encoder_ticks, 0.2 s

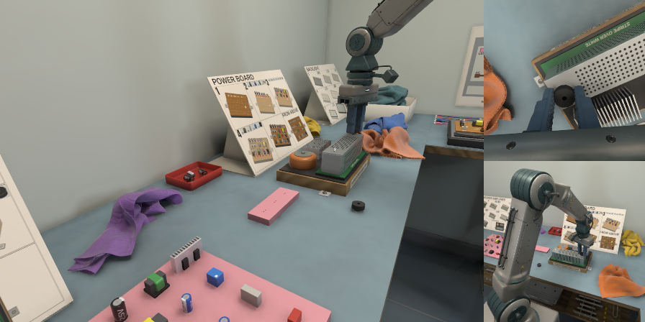R joints 25 20 9 111 -4 49 7, 496 -140 912, 1 0 -100, 37 93 0, 24. Torso joints 442. Base. Camera 309 659 1105, 56 -76 -35, -81 -58 -4
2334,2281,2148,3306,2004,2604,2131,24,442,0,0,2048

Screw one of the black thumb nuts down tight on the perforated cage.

2273,2279,2076,3307,2035,2601,2429,16,442,0,0,2048
